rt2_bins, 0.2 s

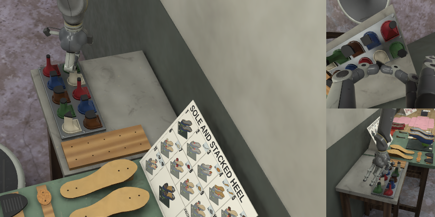R 516 44 96, 0 0 -100, 33 94 0, 2, tips 0 -16 155, 30 119 162, 0 10 158, -30 122 159. Base. Camera 401 -1342 1437, 22 64 -74, 97 -20 12

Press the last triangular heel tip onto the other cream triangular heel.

0 128 128 123 128 128 128 255 128 132 127 128 122 133 128 122 125 128 122 132 128 128 128
